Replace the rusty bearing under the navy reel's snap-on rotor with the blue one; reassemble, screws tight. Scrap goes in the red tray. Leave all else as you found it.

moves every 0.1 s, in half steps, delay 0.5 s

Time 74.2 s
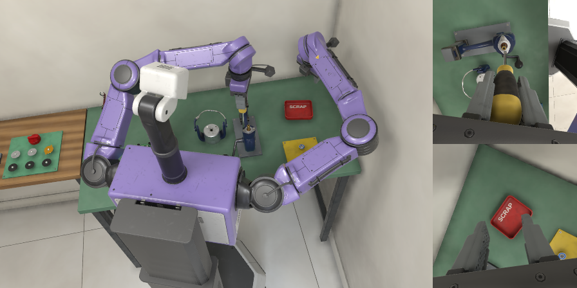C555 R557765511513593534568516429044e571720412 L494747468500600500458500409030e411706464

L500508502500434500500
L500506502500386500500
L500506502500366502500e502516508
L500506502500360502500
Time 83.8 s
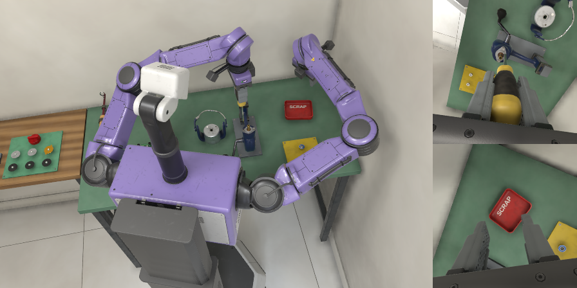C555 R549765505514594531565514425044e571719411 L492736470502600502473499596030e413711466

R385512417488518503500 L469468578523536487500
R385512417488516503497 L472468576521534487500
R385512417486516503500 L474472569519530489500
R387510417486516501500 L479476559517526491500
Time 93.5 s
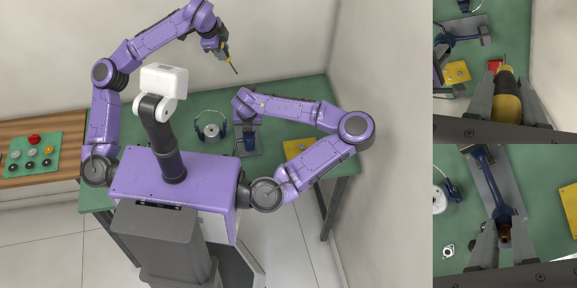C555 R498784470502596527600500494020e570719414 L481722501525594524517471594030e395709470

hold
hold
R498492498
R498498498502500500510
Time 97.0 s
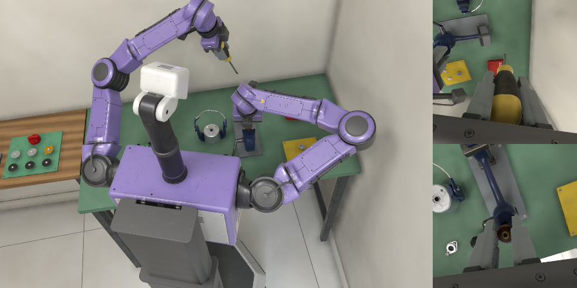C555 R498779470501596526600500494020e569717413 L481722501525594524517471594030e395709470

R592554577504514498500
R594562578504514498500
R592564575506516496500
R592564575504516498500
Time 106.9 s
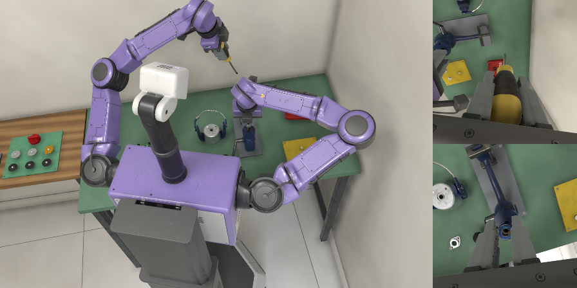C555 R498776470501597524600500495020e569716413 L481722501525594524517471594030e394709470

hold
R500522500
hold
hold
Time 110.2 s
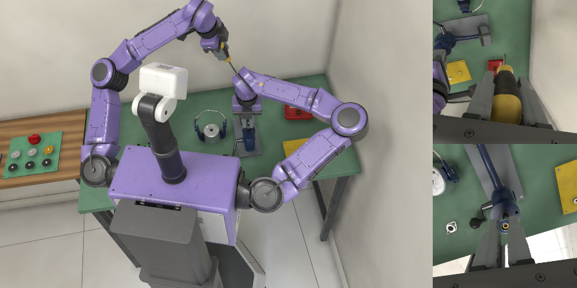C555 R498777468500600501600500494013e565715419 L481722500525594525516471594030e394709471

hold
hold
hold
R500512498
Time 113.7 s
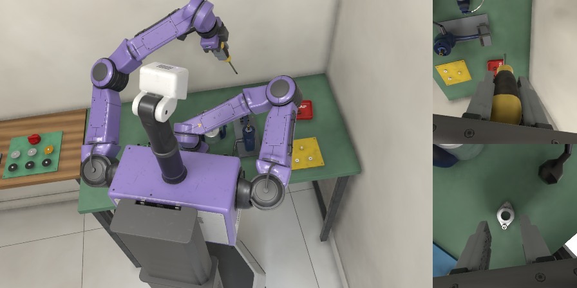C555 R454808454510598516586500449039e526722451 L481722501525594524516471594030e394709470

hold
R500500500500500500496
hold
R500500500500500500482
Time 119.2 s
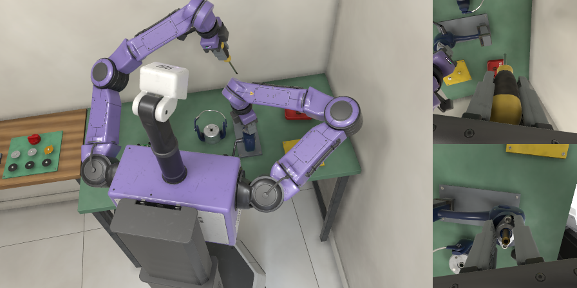C555 R500783469517598508541500409038e562714423 L481722501525594524516471594030e394709470

R525418517502496500500
R550424535504492500503 L504504492498498502500
R577446557508486500500 L514514473492488506500
R596472572510484499500 L527528453485476509500
R608486578512482499500 L536538436481466511500
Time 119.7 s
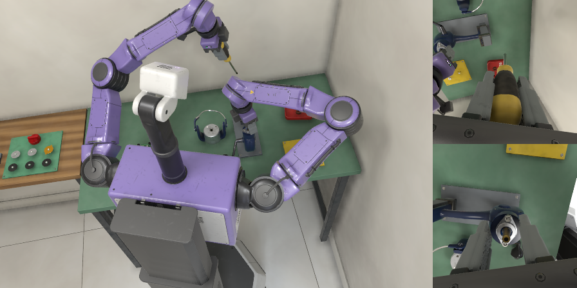C555 R500779469517598508541500409038e562713422 L481722501525594524517471594030e394709470

R612492581512482497503 L540544426477462513500
R610492580514482497500 L541546422475462515500
R610492580514482497500 L541546420475462515500
R608492580514482497500 L541544422475460515500
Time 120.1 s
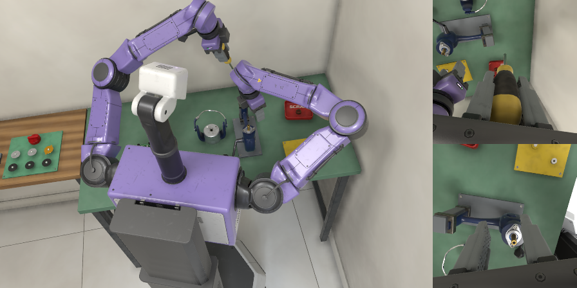C555 R510768477516598512547504412041e565711415 L482724497522595522512475596030e397709470

R610492580512482497504 L538542424477462513500
R607492582512484497500 L536538432479466513500
R604492580512484497500 L527530445483474509500
R594492572512484497500 L516518467490484505500
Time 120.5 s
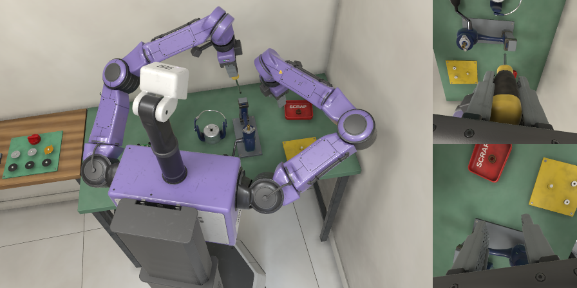C555 R529767491515597521556509417044e569715411 L489731485510599513492488599030e407709468

R577494557510488499500 L507508484496492502500
R546496535508492498500
R519498517
hold
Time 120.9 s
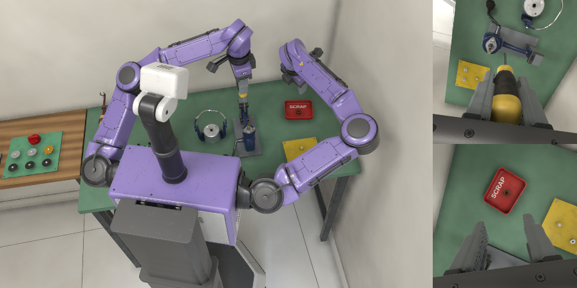C555 R547765504514595528563513424048e571718411 L495738473501600502472499596030e416711465

hold
hold
L487512485
L476524473
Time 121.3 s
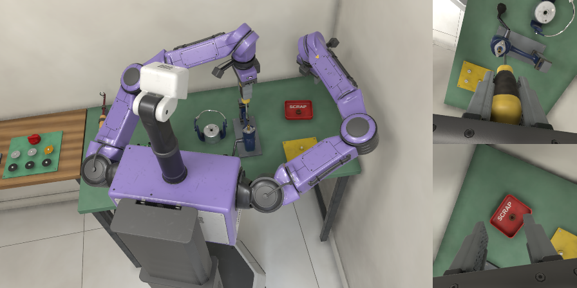C555 R557765511513593533568516428048e571719412 L496739471500600500469500595030e417712465

L476538473
L483542483
L494540494
L498532498500508500500
L500520500500546500500
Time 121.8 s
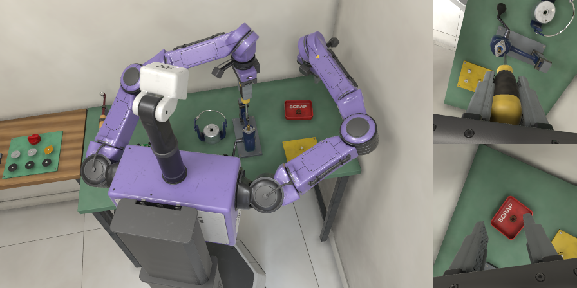C555 R557765511513593534568516429048e571719412 L496740470500600500469500595030e416713467

L498508500500590500500
L498506500500626500500
L500506502500640502500
L500506502500644502500
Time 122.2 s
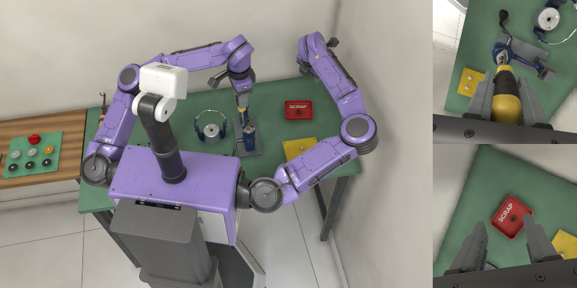C555 R557765511513593534568516429048e571719412 L493747467500600500469500595030e413718470

L500506502500644502500
L500506502500646502500
L500506502500646502500
L500506502500646502500
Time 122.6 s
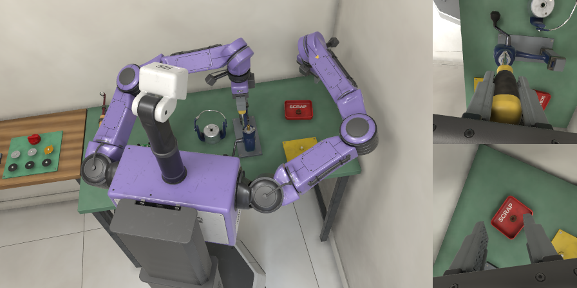C555 R557765511513593534568516429048e571719412 L493748467501600500518500598030e412716470

L502506502500646502500
L502506502500644500500
L502506502500644500500
L502506500502644500500
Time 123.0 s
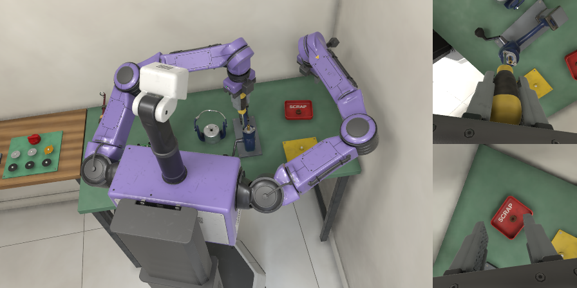C555 R557765511513593534568516429048e571719412 L493748468501600500584499554030e411713468

L502506500502646500500
L502506500500646500500
L502506500500646500500
L502506500500646500500
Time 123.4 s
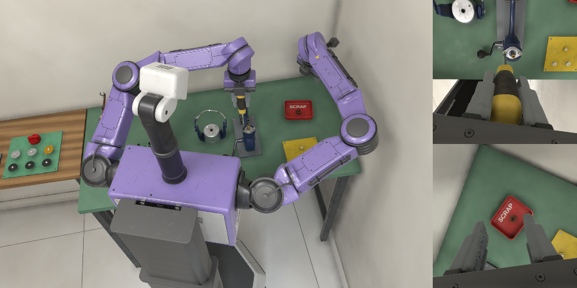C555 R557765511513593534568516428048e571719412 L493748468500600499597500474030e411710467

L502506500500646500500
L502506498500644500500
L502506498500644500500
L500506498500644500500
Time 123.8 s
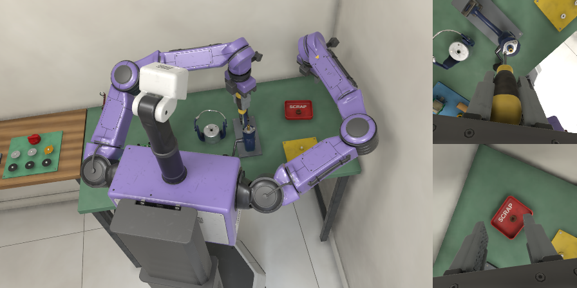C555 R557765511513593534568516429048e571719412 L493748468500600500546500411030e411708466

L500506498500646500500
L500506498500646500500
L500506498500646500500
L500506500500646500500
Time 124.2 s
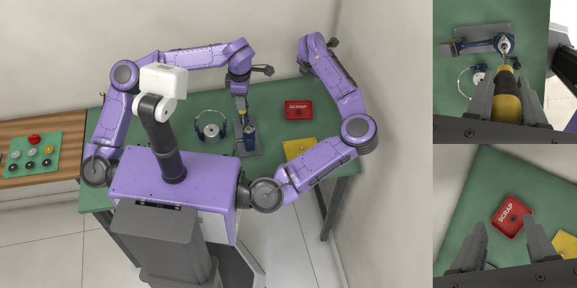C555 R557765511513593534568516429048e571719412 L493748468500600500465500406030e411707465

L498506500500638500500
L500506500498600500500
L500506500
hold
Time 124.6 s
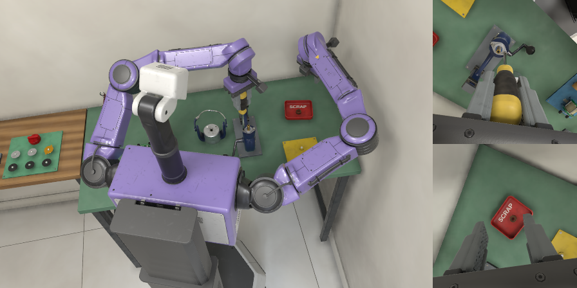C555 R557765511513593534568516429048e571719412 L493748467500600500407500462030e410706464

L500506498500504502500
hold
hold
L500498500498486500500
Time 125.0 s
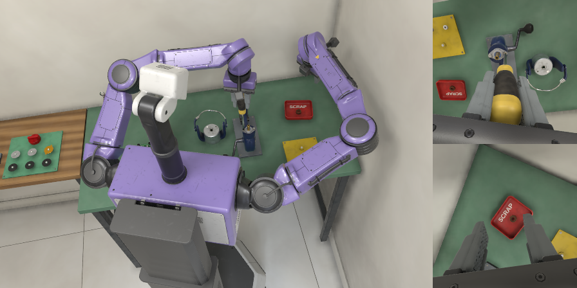C555 R557765511513593534568516429048e571719412 L493748467501600500405501532030e410705464

L500490502498464500500
L500490502498426500500
L500490502500394500500
L502496500500372500500
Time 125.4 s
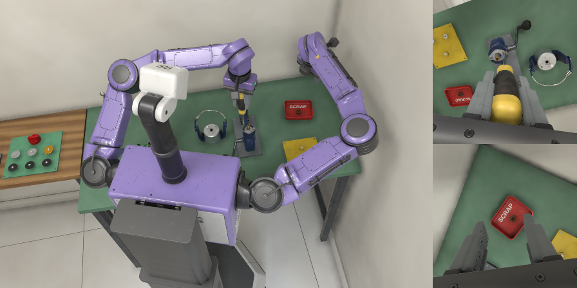C555 R557765511513593534568516428048e571719412 L493748467500600500406500535030e410705464

L502498502500362500500
L500500502500360500500
L500500502500358500500
L498498500500360500500
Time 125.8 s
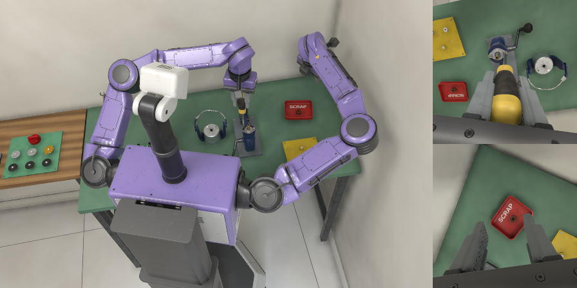C555 R557765511513593534568516428048e571719412 L493747468500600499401500511030e410705464

L498498500500360500500
L498498502500360500500e502512508
L500500502500358500500
L500500502500358500500
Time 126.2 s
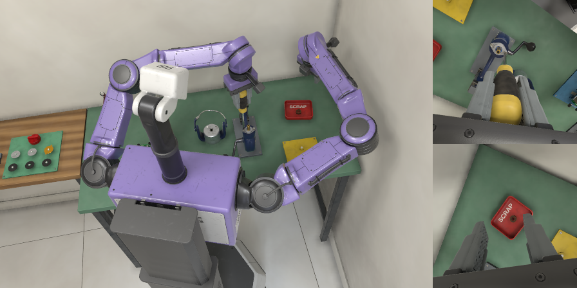C555 R557765511513593534568516428048e571719412 L494747468500600500422500438030e411705464

L498500500500358500500
L498500500500360500500
L496500498500360500500
L498500500500358500500
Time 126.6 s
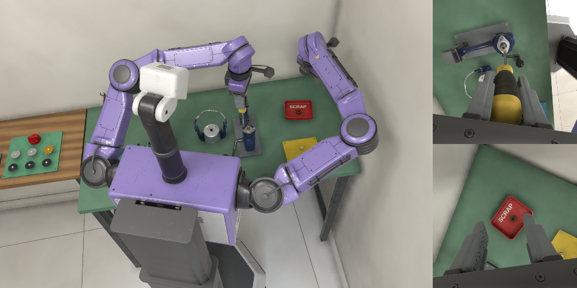C555 R557765511513593534568516429048e571719412 L493747468500600500491500400030e411707465

L498498500500358500500
L498500500500358500500
L498500498500360502500
L498500498498360500500
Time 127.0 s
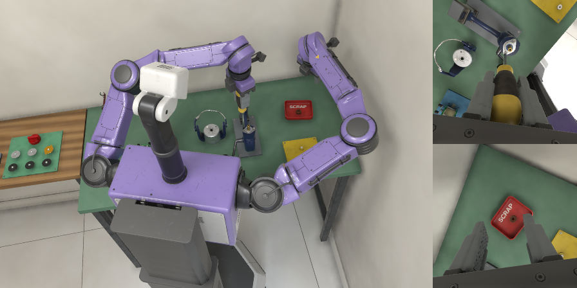C555 R557765511513593534568516428048e571719412 L493747468500600500567500426030e411709466

L500498498500360500500
L500498498500358500500
L498502498500362500500
L500508498500388500500
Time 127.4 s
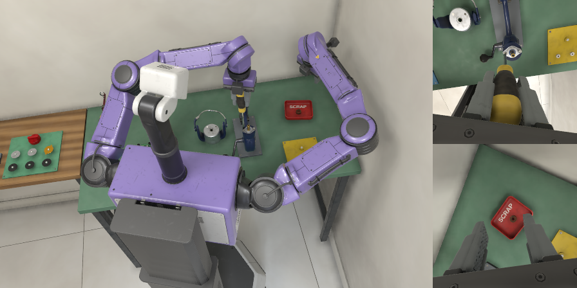C555 R557765511513593534568516428048e571719412 L493747468500600500600500498030e411710467

L498516498500428500500
L500514500498502500500
L498508502500570500500
L500506502500620500500
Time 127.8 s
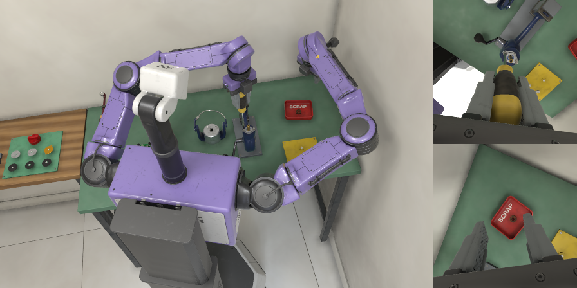C555 R557765511513593534568516428048e571719412 L493747468500600500570500571030e412712468

L500506502500640500500
L500506502500646502500
L500506502500646502500
L500506500502646500500
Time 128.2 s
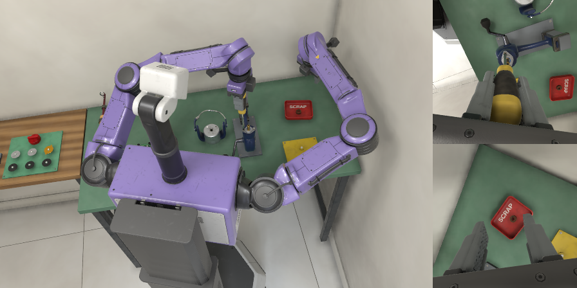C555 R557765511513593534568516429048e571719412 L493748468500600500543500590030e411714469

L500504500500636500500
L500498500500586500500
L500490500500522502500
L500488500500456502500
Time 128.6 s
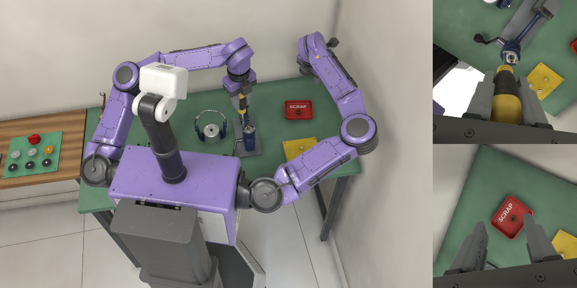C555 R557765511513593534568516429048e571719412 L493748468501600499594500535030e411711468

L498490500502414502500
L498496498500390500500
L498500498500382500500
L500500498500380500500
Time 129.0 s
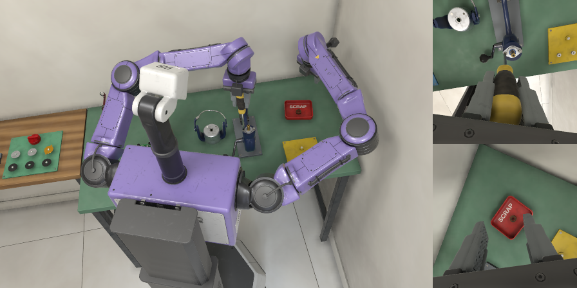C555 R557765511513593534568516428048e571719412 L493748468501600499595499469030e411710467

L500500500500382500500e504518508
L500498498500382500500
L498500498500386500500
L498508498500404500500
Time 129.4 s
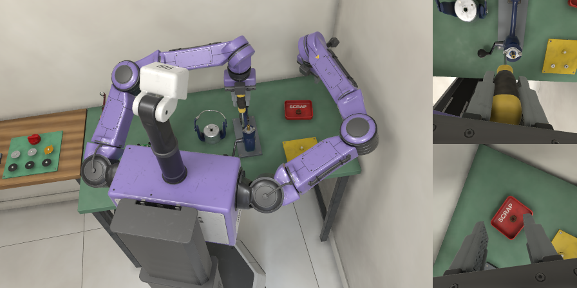C555 R557765511513593534568516429048e571719412 L493747468500600500599500516030e411710467

L500516500500436500500
L500514500500502500500
L500508502500566500500
L500506502500614500500
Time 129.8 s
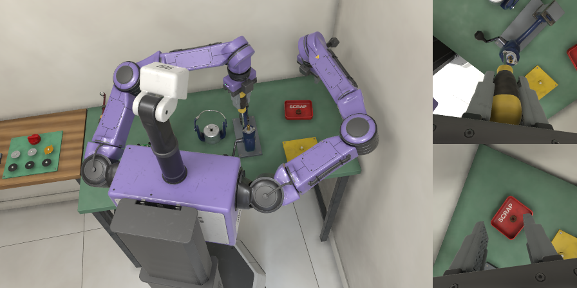C555 R557765511513593534568516428048e571719412 L493747468500600500567500575030e412713468

L500506502500634500500
L500506502500640502500
L500506502500640502500
L500506500500640502500
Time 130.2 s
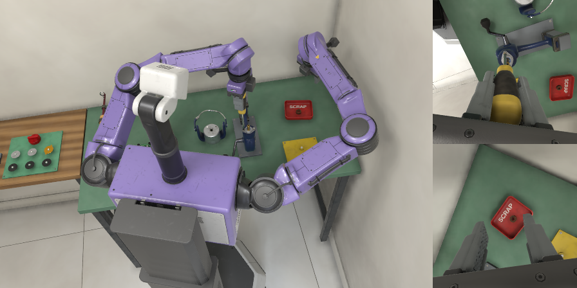C555 R557765511513593534568516429048e571719412 L493748468500600500543500590030e411714469

L500506500500640500500
L500506500500640500500
L500506500500640500500
L502506500500640502500
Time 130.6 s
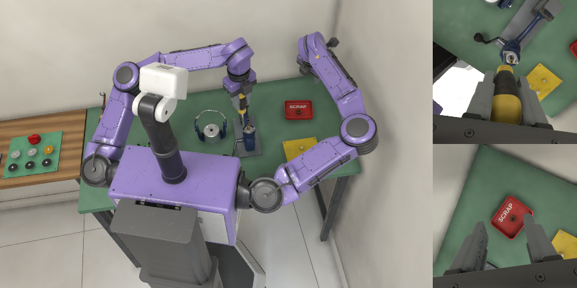C555 R557765511513593534568516429048e571719412 L493748468501600500592500538030e411712468

L502506500500640502500
L502506500500642502500
L500506500500642500500
L500506500500640500500
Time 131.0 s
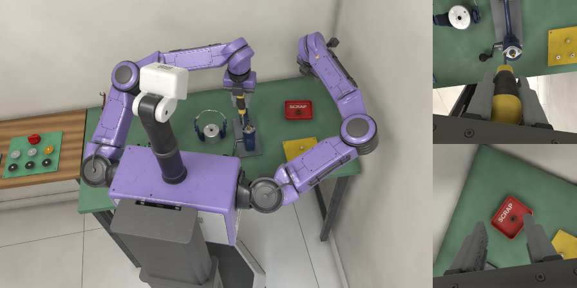C555 R557765511513593534568516428048e571719412 L493748468501600500592499461030e410710467

L500506500500640500500
L500506500500640500500
L500506500500640500500
L500506498500640500500
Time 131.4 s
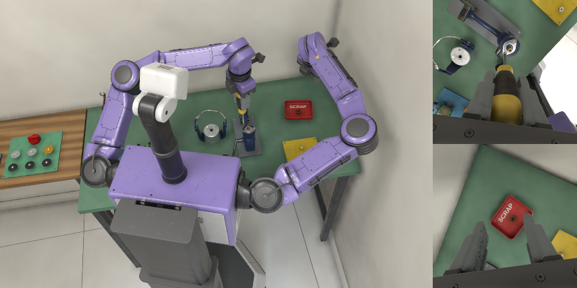C555 R557765511513593534568516428048e571719412 L493748468500600500537500407030e411708466

L500506498502640500500
L500506498502640500500
L500506500500640500500
L500506500500640500500
